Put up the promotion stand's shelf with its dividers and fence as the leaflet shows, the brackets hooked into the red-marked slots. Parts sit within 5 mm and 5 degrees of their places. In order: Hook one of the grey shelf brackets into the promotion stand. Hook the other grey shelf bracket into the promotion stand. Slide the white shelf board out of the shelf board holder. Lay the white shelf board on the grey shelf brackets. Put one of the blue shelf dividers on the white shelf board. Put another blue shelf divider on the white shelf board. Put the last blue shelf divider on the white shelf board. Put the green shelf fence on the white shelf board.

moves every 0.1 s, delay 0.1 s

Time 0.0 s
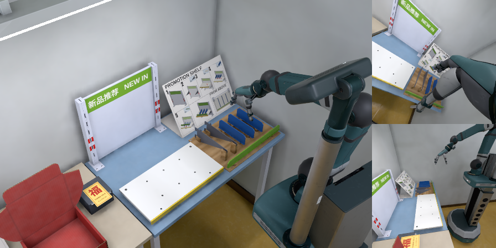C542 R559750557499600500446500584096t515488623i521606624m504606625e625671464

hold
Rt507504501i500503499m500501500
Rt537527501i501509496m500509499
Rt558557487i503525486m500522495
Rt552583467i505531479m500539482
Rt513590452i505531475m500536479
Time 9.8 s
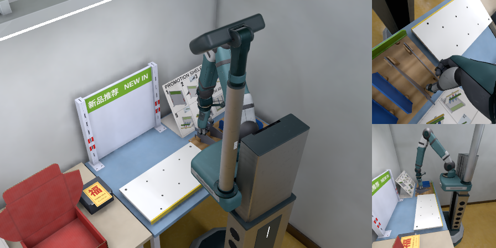C542 R533828618540580545447560440011t514535626i522561592m505562596e538688581

Rt500501500
Rt500503499
Rt501503499
R500501500t501505498
R498506499t501506498
R495513499500499500500t501506498
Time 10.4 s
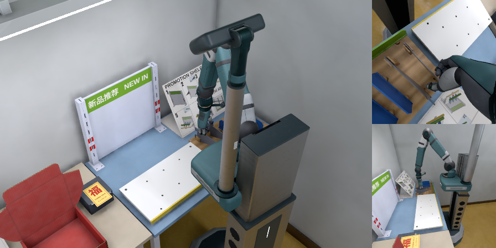C542 R533829617540580545447560440006t515540625i522561592m505562596e538689582

R494522499t501505498
R494527499500499500500
R496527499
R498525499
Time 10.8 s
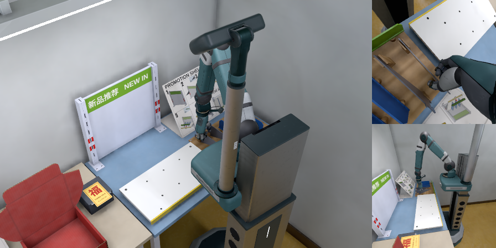C542 R531838617539580546448560439001t516545623i522561592m505562596e534694587

R500523500
R500522501
R501517501
R502511501
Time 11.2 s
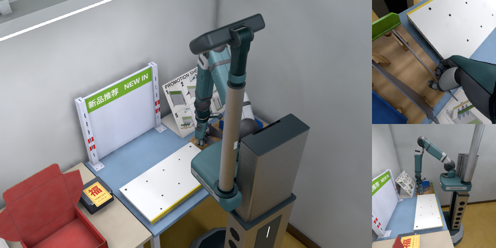C542 R530848617539580546448560439001t516545623i522561592m505562596e531702593

R501505502
hold
R500500500
hold
Rt503515492
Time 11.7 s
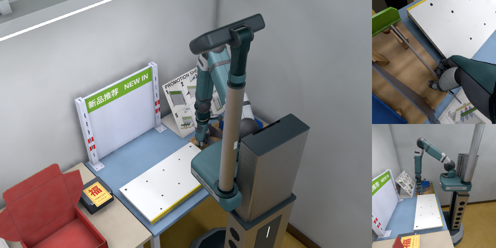C542 R531850618539580546448560439001t516545623i522561592m505562596e531705595

hold
Rt503514492
Rt502510493
Rt501509494
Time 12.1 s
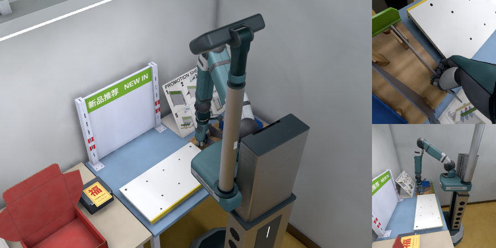C542 R531850618539580546448560439000t519557616i523561591m505562596e531705595

Rt501510494
Rt502510493
Rt502511493
hold
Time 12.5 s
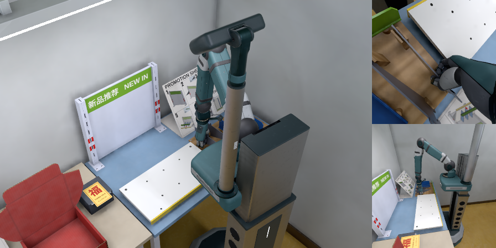C542 R531850618539580546448560439000t519559615i523562591m505563596e531705595

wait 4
R500499500
hold
hold
hold
R500498499
R500497499
R500496500
R499495500
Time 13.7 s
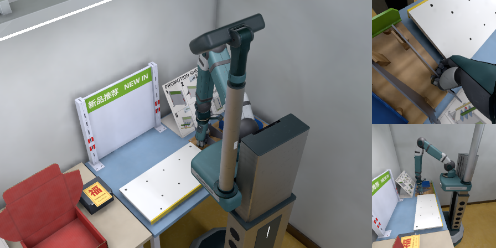C542 R531849618539580546448560439000t519559615i523562591m505563596e531704595

R499492500
R500484500
R500477499
R500478499
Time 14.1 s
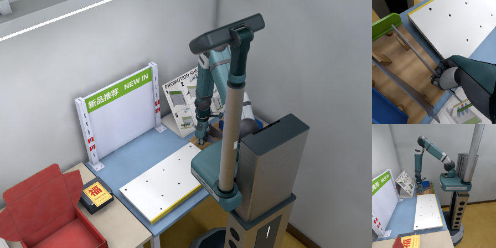C542 R531843618539580546448560439000t519559615i523562591m505563596e533699591

R500482499
R500489500t501505496
R500494501t500504497
Rt500503497
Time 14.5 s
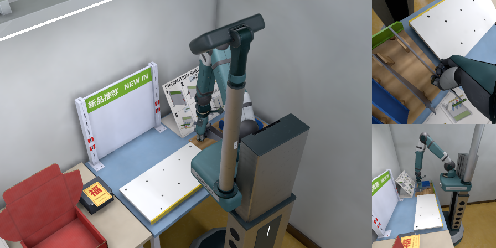C542 R531838618539580546448560439000t518559615i523562591m505564595e534695588

hold
hold
Rt501505496
hold
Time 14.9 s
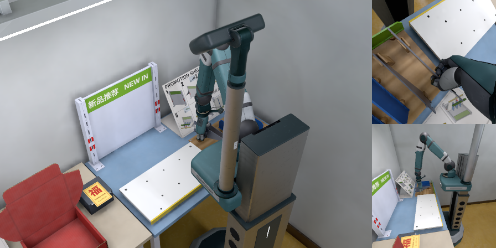C542 R531838618539580546448560439000t518558615i522561591m505563596e534695588

hold
R493495494
R484489488499501500500
R472482481499503499500
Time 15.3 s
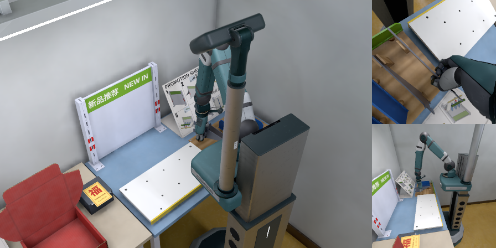C542 R528836615539580545448560439000t518558615i522561591m505563595e533693585

R463477479498504499500
R455477489498504499500
R452480504499503499500
R456487520
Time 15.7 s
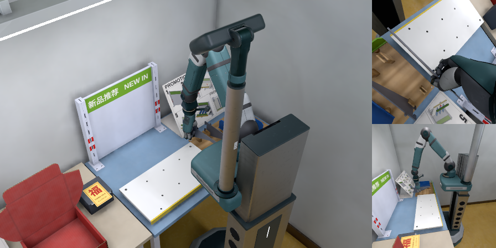C542 R513828610543580542446560441000t518558614i522561591m505563595e527689577

R462493531
R466496535
R467496536
R467496535
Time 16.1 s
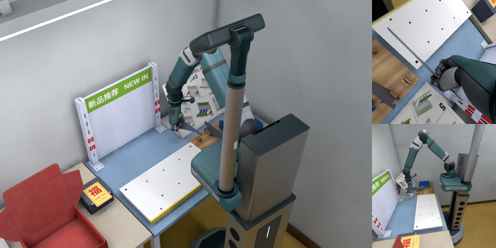C542 R497825622543580541446560441000t518558614i522561591m505563595e521694579

R469496533
R476497526
R484498517
R492498509
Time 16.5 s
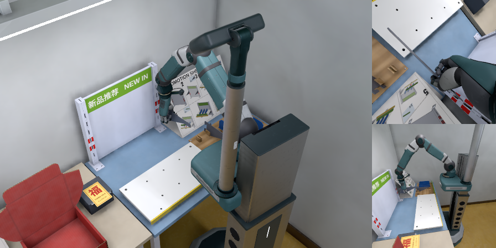C542 R485824635543580541446560441000t518558614i522561591m505563595e516703584

R496498504
R499499502
hold
hold
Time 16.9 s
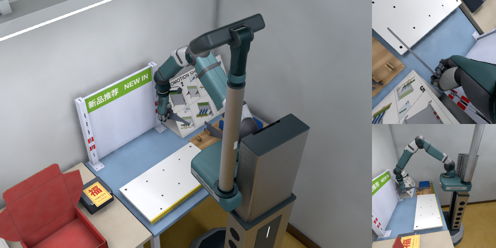C542 R484824636543580542446560441000t518558614i522561591m505563595e515703584

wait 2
R498500502499500499500
R497500505
R495500507499500499500
R495500507
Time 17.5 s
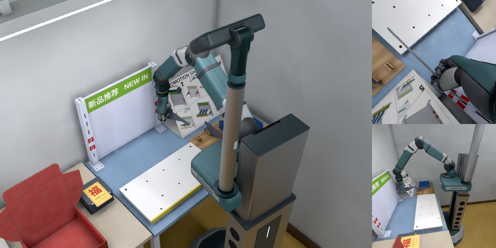C542 R484824637544580541446560441000t518558614i522561591m505563595e515705585

R494500507
R494500506
R494500506
R495500506
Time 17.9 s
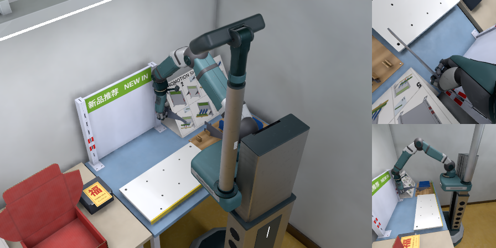C542 R481824640544580540447560440000t518558615i522561591m505563595e514707587

R497500504
R498501503
R499502501
R499503501501500501500
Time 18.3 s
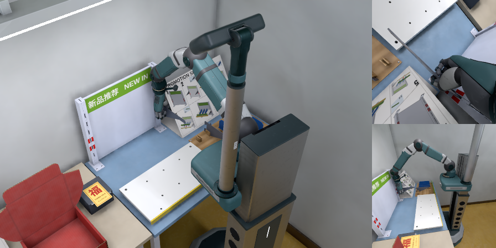C542 R480825641544580540447560440000t518558615i522561591m505563596e513709587

R500504501
R500505500501500501500
R500506500501500501500
R500506500501500501500
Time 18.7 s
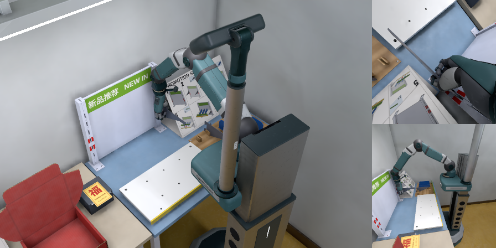C542 R480826641543580542446560441000t519558615i522561591m505563596e513709588

hold
R500501500
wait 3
Rt500501500
Rt501503498
Rt501504497
Rt501503497
hold
hold
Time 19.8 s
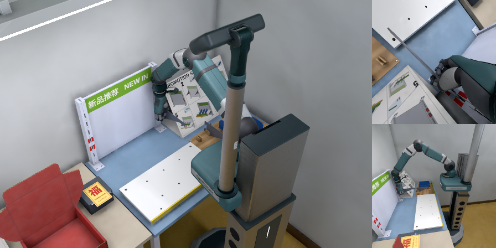C542 R480828641543580542446560441000t519557614i522561591m505563595e512710588

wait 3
Rt507495504
Rt506493505
Rt504493505
R501501500t502498501
Rt500502499m500500499
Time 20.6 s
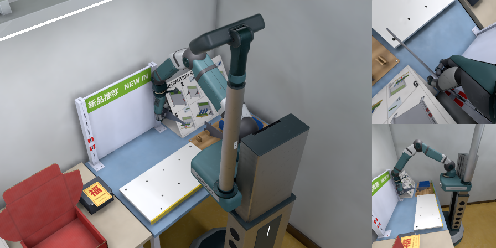C542 R480828641543580542446560441000t525551619i522561592m505562596e512710588

Rt499503498
Rt498503498
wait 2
Rt493495503
hold
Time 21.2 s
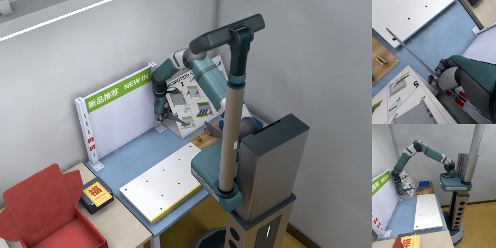C542 R480828641543580542446560441000t524554617i522561592m505562595e512710588

hold
Rt498498502
hold
Rt500499501
Rt500499501
hold
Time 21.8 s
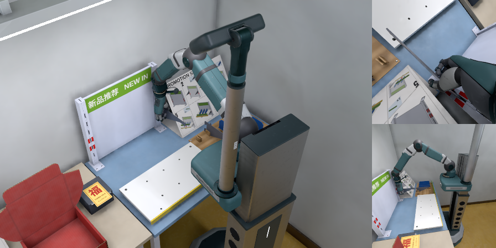C542 R480828641543580542446560441000t517548621i522561592m505562595e512710588

hold
R499491499
R499480498501500501500
R502464496
R508457491501499501500
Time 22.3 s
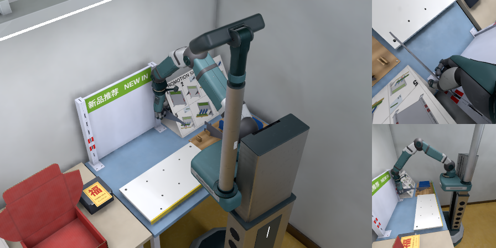C542 R480820640542580543445560442000t517548622i522561592m505562595e515704585

R520467481501497501500
R530484471500496500500
R528495473500497500500
R519498482500498500500
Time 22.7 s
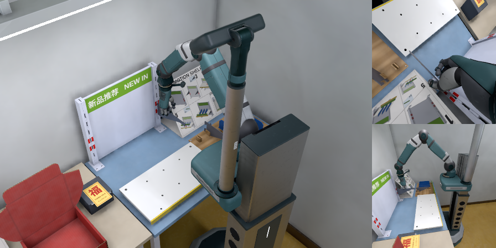C542 R488811632539580546447560440000t517547622i522561592m505562595e521694578

R509500491
hold
hold
hold
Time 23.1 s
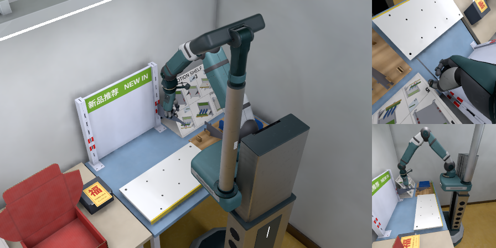C542 R492811629538580547448560440000t517547622i522561592m505562595e524690575

Rt525509496m500500501
Rt542522484
Rt545536469
Rt527541461
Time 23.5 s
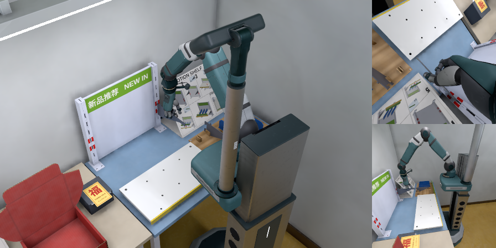C542 R492811629539580546448560440000t556565609i522561592m505563596e523690575

Rt510529471
Rt500516484
Rt498500501
Rt498490509
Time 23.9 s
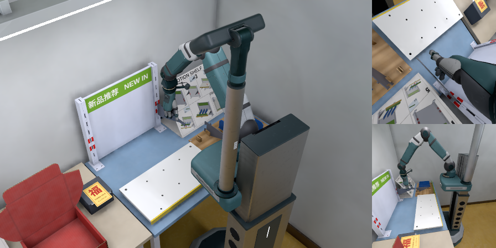C542 R492811629539580546448560440000t567594581i522561592m505563596e523690575

Rt504489506
Rt517480506
Rt522478502
Rt521478501
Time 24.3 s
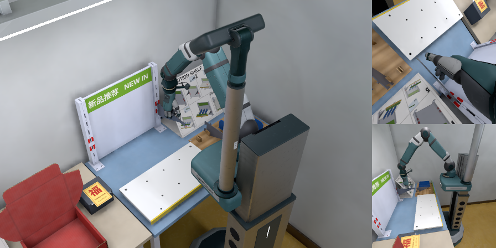C542 R492811629539580546448560440000t579575590i522561592m505563596e524690575

Rt513480502
Rt510481501
Rt506481503
Rt503482504
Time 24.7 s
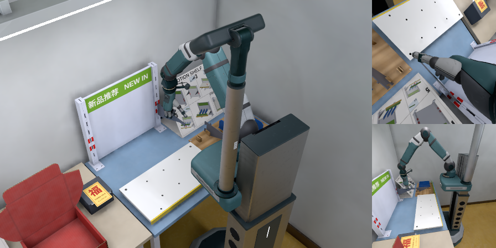C542 R492811629539580546448560440000t593554591i522561592m505563596e524690575

Rt503481503
Rt502481502
Rt501481502
R502500500t499481503
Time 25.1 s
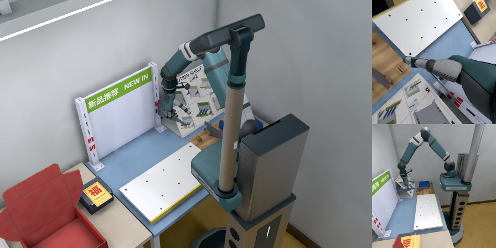C542 R492811629539580546448560440018t596529595i522561592m505563596e524690575

R509500497t498480502
R519501494t495481502
R533501489t492482504
R546502486499500499500t493486504
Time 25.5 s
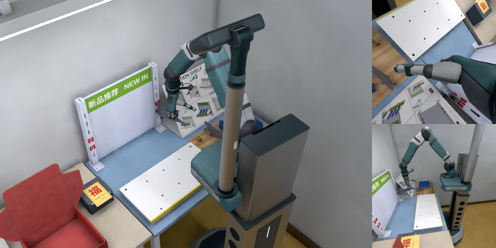C542 R497812627539580546448560440037t593509599i522561592m505563596e525689575

R557506486t494491503
R562513490t491494506
R561524499t487496508
R557533509t485497509
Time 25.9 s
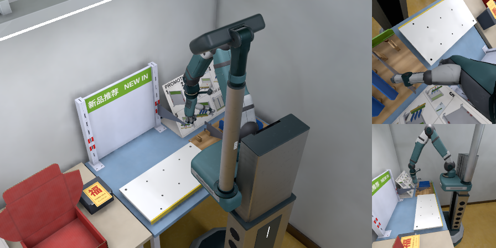C542 R520815623539580546448560439050t583497605i522561592m505563596e535684574

R549536514t484497508
R541532513t481497509
R529523510t480498508
R518515506t481499507
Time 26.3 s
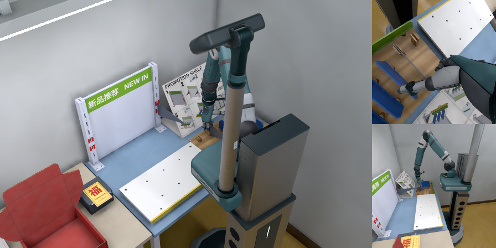C542 R541830628539580545448560439054t559492617i522561592m505563596e543691587

R509508504t482500505
R504504502t480500504
Rt479500503
Rt478501502
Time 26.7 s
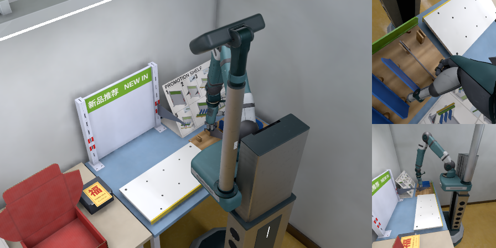C542 R543832629539580546448560439054t535492623i522561592m505563596e544693589

Rt480502501
hold
hold
Rt498509500
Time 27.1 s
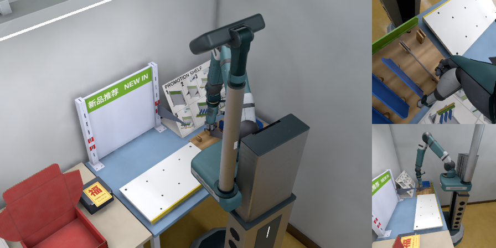C542 R543832629539580546448560439052t516494624i522561592m505563596e544693589

Rt498520501
Rt498532502
Rt499531501
Rt501525500
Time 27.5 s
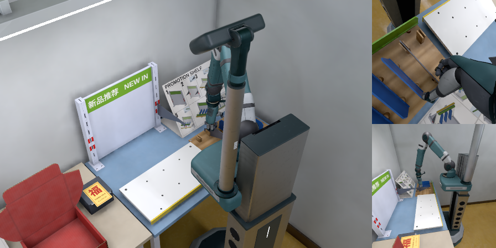C542 R543832629539580546448560439030t513517626i522561592m505563596e544693589

Rt502515499
Rt502510499
Rt501507499
Rt501506498
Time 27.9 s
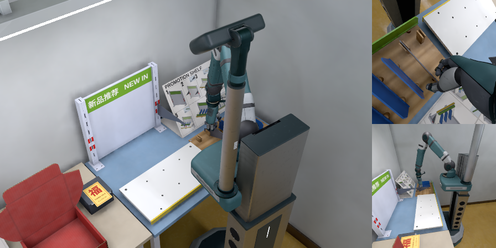C542 R543832629539580546448560439008t515538625i522561592m505563596e544693589

hold
Rt501504498
Rt501504498
R501501500
R501507500
R500514500
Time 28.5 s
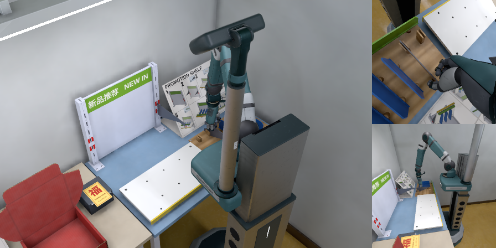C542 R543832629539580546448560439002t516545623i522561592m505563596e544693589

R500524499
R500530499
R500530499
R500525500
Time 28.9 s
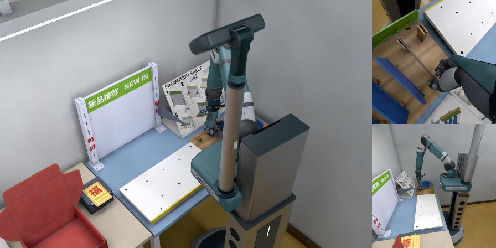C542 R543843629539580546448560439001t517545622i522561592m505563596e542702597

R501518501
R502511502
R501505502
R501502500
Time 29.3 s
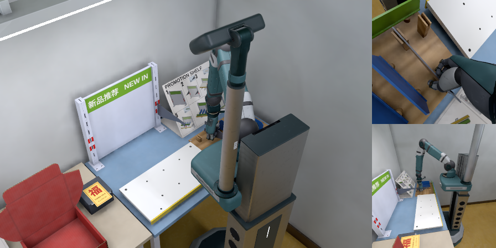C542 R544849630539580546448560439001t517546622i522561592m505563596e542706600

hold
hold
Rt503516492
hold
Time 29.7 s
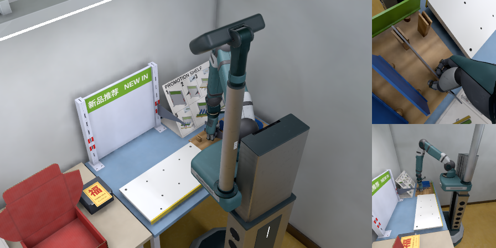C542 R544850630539580546448560439001t517546622i522561591m505563596e542706600

Rt503514492
Rt502509494
Rt501508495
Rt501508494
Rt501508494
Rt501509494
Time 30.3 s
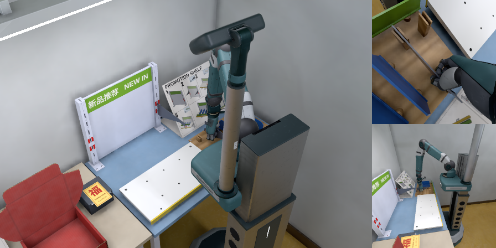C542 R544850630539580546448560439000t519558616i523562591m505563596e542706600

hold
hold
hold
R500499500
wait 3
R499499500
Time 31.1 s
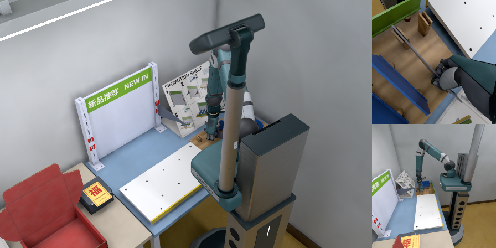C542 R544850630539580546448560439000t519559615i523562591m505563596e542706600

hold
R500498500
R500497500
R500496500
R500495500
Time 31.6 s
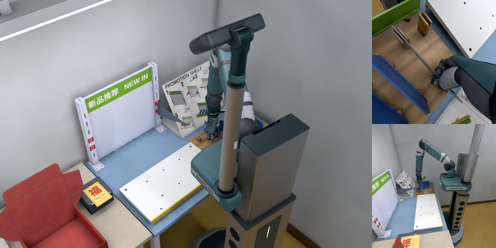C542 R544849630539580546448560439000t519559615i523562591m505563596e542706600

R500492500
R500484500
R500477499
R500477499
